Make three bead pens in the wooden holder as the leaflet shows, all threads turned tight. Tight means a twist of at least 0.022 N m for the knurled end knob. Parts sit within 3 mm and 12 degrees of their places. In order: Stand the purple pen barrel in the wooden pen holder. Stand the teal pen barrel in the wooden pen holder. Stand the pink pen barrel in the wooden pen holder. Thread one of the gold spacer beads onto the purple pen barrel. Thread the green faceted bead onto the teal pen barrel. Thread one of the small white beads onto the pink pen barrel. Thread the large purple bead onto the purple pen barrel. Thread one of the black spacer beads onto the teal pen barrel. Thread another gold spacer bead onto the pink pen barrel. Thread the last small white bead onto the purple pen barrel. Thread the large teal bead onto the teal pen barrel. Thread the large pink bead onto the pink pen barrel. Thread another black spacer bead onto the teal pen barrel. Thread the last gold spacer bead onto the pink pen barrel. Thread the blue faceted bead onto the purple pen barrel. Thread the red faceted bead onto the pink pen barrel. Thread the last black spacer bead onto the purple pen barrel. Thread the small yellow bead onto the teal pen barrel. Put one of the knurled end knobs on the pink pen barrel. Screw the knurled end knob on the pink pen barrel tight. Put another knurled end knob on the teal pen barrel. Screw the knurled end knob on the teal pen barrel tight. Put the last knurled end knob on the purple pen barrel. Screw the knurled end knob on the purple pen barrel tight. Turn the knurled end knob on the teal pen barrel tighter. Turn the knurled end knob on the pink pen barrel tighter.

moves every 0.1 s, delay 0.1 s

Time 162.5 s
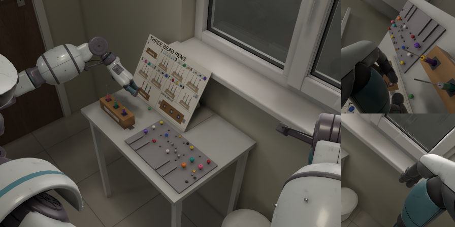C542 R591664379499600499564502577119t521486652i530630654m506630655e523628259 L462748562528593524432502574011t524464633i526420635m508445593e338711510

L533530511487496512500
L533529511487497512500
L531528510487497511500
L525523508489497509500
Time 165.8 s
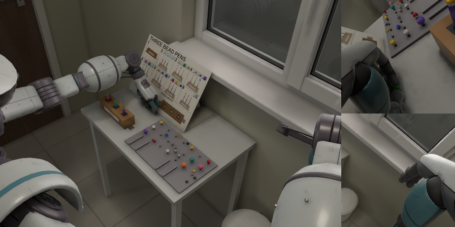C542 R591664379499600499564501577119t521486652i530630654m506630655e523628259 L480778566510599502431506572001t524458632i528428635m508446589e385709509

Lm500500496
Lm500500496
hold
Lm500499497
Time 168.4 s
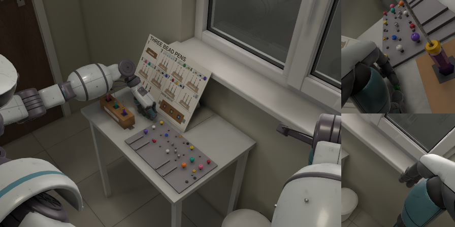C542 R591664379499600499564501577119t521486652i530630654m506630655e523628259 L478778553510599502424506564003t524459633i527427635m508445581e367719506

Li499495500
Lt501505500i500496500
Lt501503501
Lt500499501m500501512
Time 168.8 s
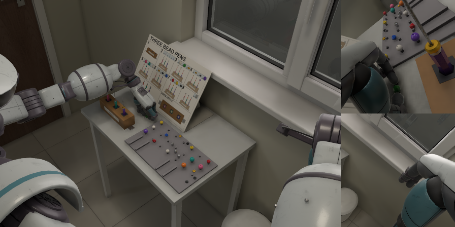C542 R591664379499600499564501577119t521486652i530630654m506630655e523628259 L478778553510599503424506564011t524465632i526422635m508445581e367719506

Lt500499501i500502500m500501511
Lt500497500i500504499m500500505
Lm500500496
L500499500t500497499m500500496
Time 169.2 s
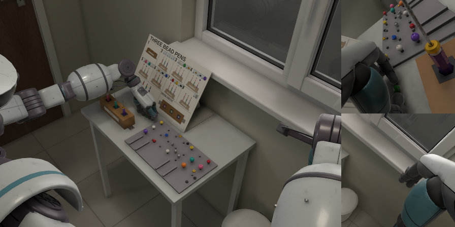C542 R591664379499600499564501577119t521486652i530630654m506630655e523628259 L478778553510599503424506564010t524464633i526422634m508446591e367719506

L500491500t500499501i500497501m500500503
L500482500t499501501i499496501m500500506
L500474500
L500472500500499500500
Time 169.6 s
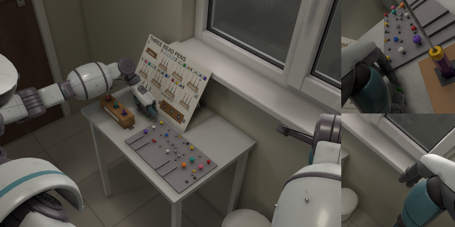C542 R591664379499600499564501577119t521486652i530630654m506630655e523628259 L478775553510599503424506564008t524462633i526422635m508446590e366718507

L500475499501495500500t500501500
L499481498501489499500e480498502
L498490498502484498500e474503500
L498496499502482498500
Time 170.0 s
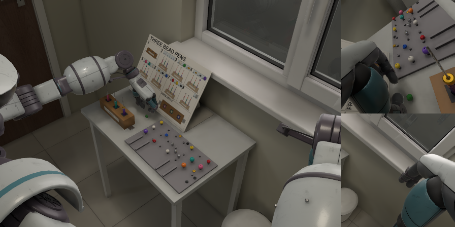C542 R591664379499600499564501577119t521486652i530630654m506630655e523628259 L478765553510599505419505559010t524464633i526420635m508446592e362717508

L499502498502481498500
L500502498503481499500
L500502498503481500500
L500501498504482500500
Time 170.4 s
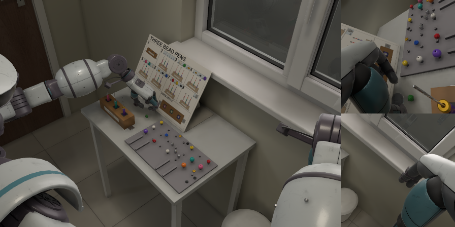C542 R591664379499600499564501577119t521486652i530630654m506630655e523628259 L477764553509599511407505536010t524464633i526420635m508446592e352719507

L500502498504482500500
L501502498504481500500
L501503498504481501500
L501503499504481501500
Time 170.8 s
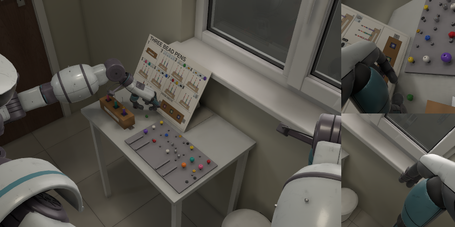C542 R591664379499600499564501577119t521486652i530630654m506630655e523628259 L477764552505598518401503510010t524464633i526420635m508446592e347722505

L502503499504482501500
L501503498504482501500
L501502498504481502500
L501502499504481502500
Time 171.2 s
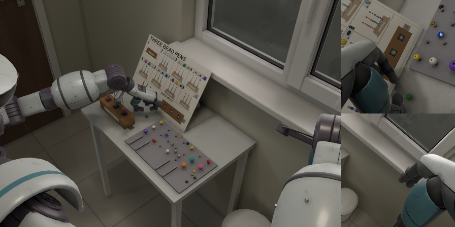C542 R591664379499600499564501577119t521486652i530630654m506630655e523628259 L477766552498597523401502484010t524464633i526420635m508446592e347725502

L501503500504481502500
L502503499504481502500
L502502499504481502500
L502502499504481502500
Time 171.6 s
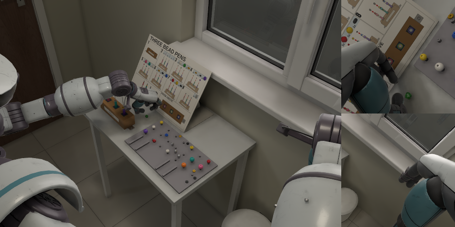C542 R591664379499600499564501577119t521486652i530630654m506630655e523628259 L477766552490596526409501458010t524464633i526420635m508446592e351730498

L501503500504481502500
L501503500504481502500
L501503500504481502500e521507493
L501503500504481503500
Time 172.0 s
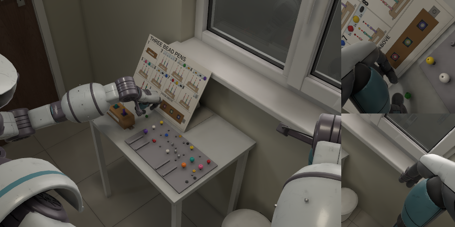C542 R591664379499600499564501577119t521486652i530630654m506630655e523628259 L477767552482595526424503436010t524464633i526420635m508446592e358735494

L501503499504481503500
L501503499504481503500
L502503499504481503500
L502503500504481503500
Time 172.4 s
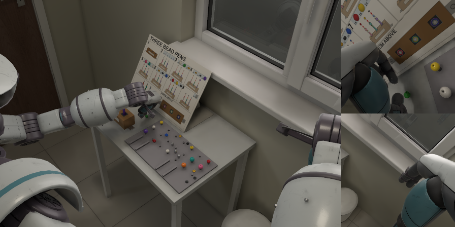C542 R591664379499600499564501577119t521486652i530630654m506630655e523628259 L477768552473593525443505418010t524464633i526420635m508446592e367737491

L502503500504481502500
L501503500504482502500
L501503500503486503500e522498497
L500502500502489503500
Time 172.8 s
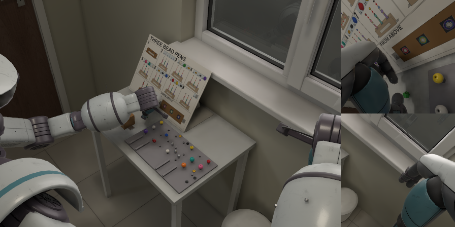C542 R591664379499600499564501577119t521486652i530630654m506630655e523628259 L478769552465591521467509406010t524464633i526420635m508446592e378739488

L500501500
hold
L500500500500500500500
hold
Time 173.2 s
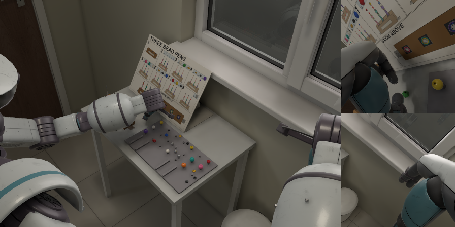C542 R591664379499600499564501577119t521486652i530630654m506630655e523628259 L477769552461590519476510403010t524464633i526420635m508446592e382738487

hold
L498501501500497500500
L496503502499493499500
L493504503499490498500
L492505504500489498500
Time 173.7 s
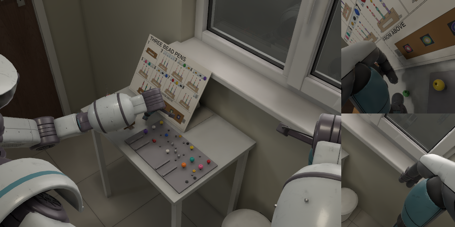C542 R591664379499600499564501577119t521486652i530630654m506630655e523628259 L477770552461591517480510402010t524464633i526420635m508446592e383738487

L494509503500492499500
L497513502500495500500
L499515500500498500500
L500513500
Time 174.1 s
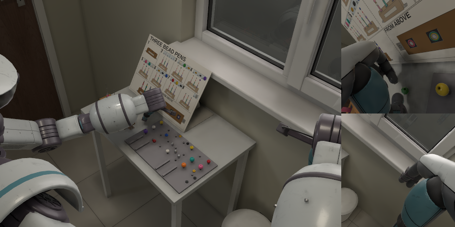C542 R591664379499600499564501577119t521486652i530630654m506630655e523628259 L474773553461592512492510401010t524464633i526420635m508446592e385739485

L500509500
hold
hold
hold
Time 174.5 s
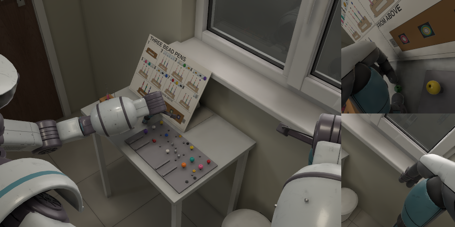C542 R591664379499600499564501577119t521486652i530630654m506630655e523628259 L474777553461592512493510401010t524464633i526420635m508446592e385740484

Lt500497500i500503500
Lt500495500i500504500
Li500504500
Li500504500
Lt500498500i500504500
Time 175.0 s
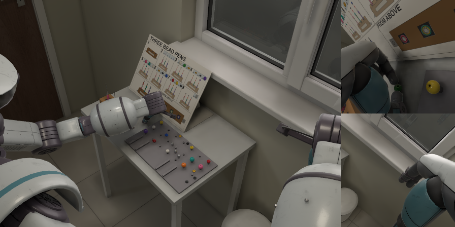C542 R591664379499600499564501577119t521486652i530630654m506630655e523628259 L474777553462592512493510401005t524460633i526423635m508446592e385740484

Lt500498500i500504500
Lt500501500i500499500
L500501500t500500499i500501499
Lt501499499i501502499m500500496
L500502500
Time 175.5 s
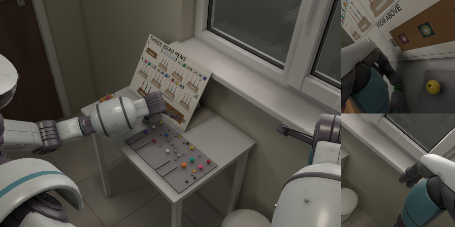C542 R591664379499600499564501577119t521486652i530630654m506630655e523628259 L474777553462592512493510401003t524459633i527426635m508446592e385740484

L500502500t501497499i501503499m500500496
Li500503499m500500496
Lm500500496
Li500503499m500500496
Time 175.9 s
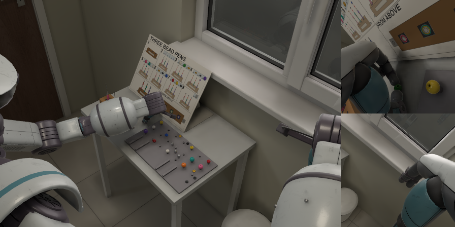C542 R591664379499600499564501577119t521486652i530630654m506630655e523628259 L474777553462592512493510401001t524458632i527427635m509446587e385740484

Lm500500496
hold
Lm500499497
hold
hold
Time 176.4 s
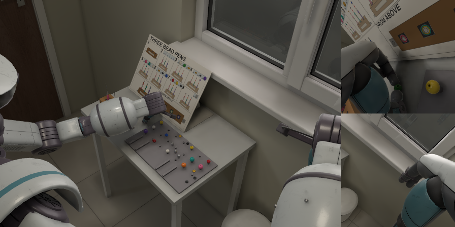C542 R591664379499600499564501577119t521486652i530630654m506630655e523628259 L474777553462592512493510401001t524458632i527427635m509445581e385740484

L500498500
L500495500
L500492500
L500491500
L500494500
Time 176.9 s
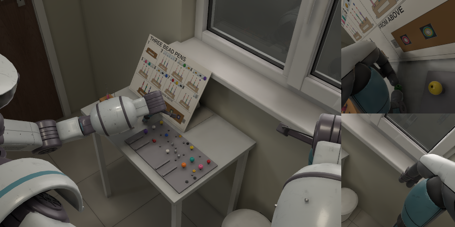C542 R591664379499600499564501577119t521486652i530630654m506630655e523628259 L474775553462592512493510401002t524458632i527427635m509445581e385740484

hold
hold
L500500500
L499498500
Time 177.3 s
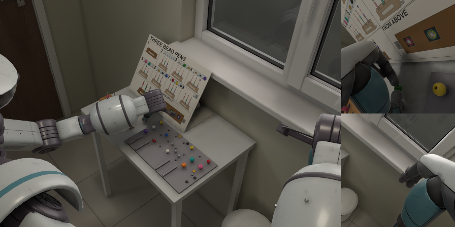C542 R591664379499600499564501577119t521486652i530630654m506630655e523628259 L474774553462592512493510401002t524458632i527427635m509445581e385740484

L497492500498503497500
L494484501497506494500
L491475502495509491500
L488468502494512489500
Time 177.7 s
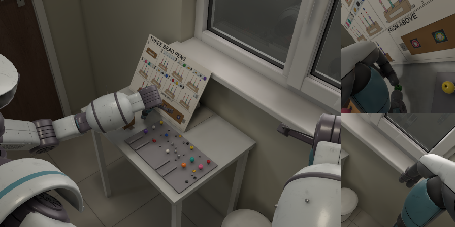C542 R591664379499600499564501577119t521486652i530630654m506630655e523628259 L473770553467594511488508401002t524458632i527427635m509445581e381740485

L487464502493513488500e466498510
L486464502493513488500e466497510
L487464503492513487500e469496509
L487464504492513487500
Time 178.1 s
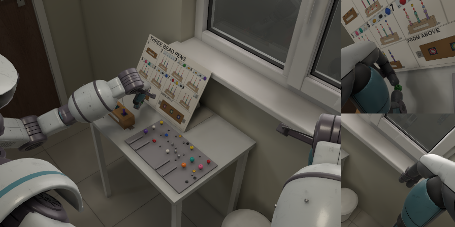C542 R591664379499600499564501577119t521486652i530630654m506630655e523628259 L469756554484598507471502404002t524458632i527427635m509445581e368740489

L487464504492513487500
L487466503492514487500
L485468504492514487500
L483472505492513488500
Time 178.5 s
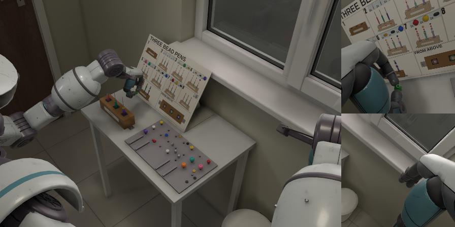C542 R591664379499600499564501577119t521486652i530630654m506630655e523628259 L464742555502600498453499412002t524458632i527427635m509445581e358738491

L479479506491513489500
L475486506489513489500
L471493508489513489500
L468499509488514490500
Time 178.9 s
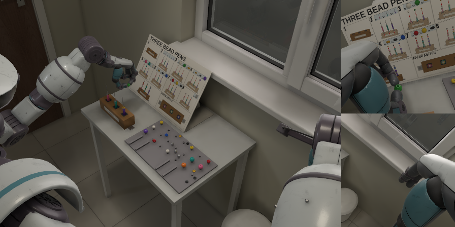C542 R591664379499600499564501577119t521486652i530630654m506630655e523628259 L456734556516597484437497422002t524458632i527427635m509445581e348737493

L465503509488514491500
L465505509488513491500
L471506508490510493500
L479505506493507495500
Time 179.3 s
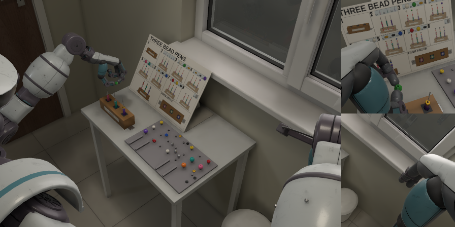C542 R591664379499600499564501577119t521486652i530630654m506630655e523628259 L443734559523591466423495436002t524458632i527427635m509445581e339736492

L489503503496504498500
hold
hold
L500500500500500500500
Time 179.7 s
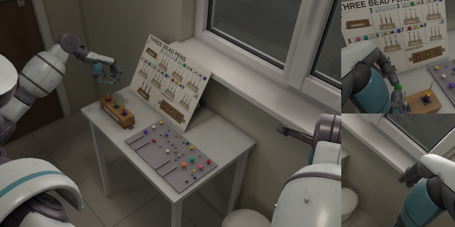C542 R591664379499600499564501577119t521486652i530630654m506630655e523628259 L439735560524589460420495440002t524458632i527427635m509445581e336736492

L500500500
L501501499
L502503497
L503504496
L503504496
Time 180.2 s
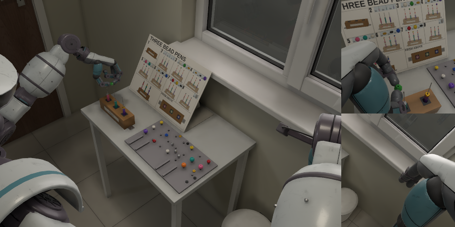C542 R591664379499600499564501577119t521486652i530630654m506630655e523628259 L440736559524589460420495440002t524458632i527427635m509445581e337736491

L503503497
L503504497499500500500
L503504497
L502504497
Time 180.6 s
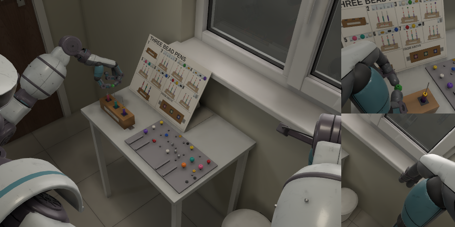C542 R591664379499600499564501577119t521486652i530630654m506630655e523628259 L441737557524588460420494440002t524458632i527427635m509445581e337737491

L501504498
L500504499
L500503500
L500502500
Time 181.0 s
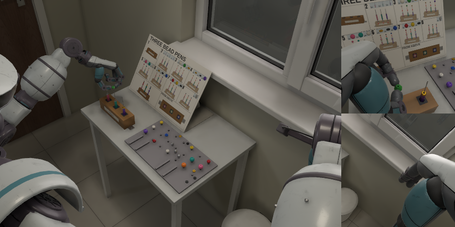C542 R591664379499600499564501577119t521486652i530630654m506630655e523628259 L441739557524588460420494440002t524458632i527427635m509445581e337738490

L500502500
L500502500
L500502500
hold
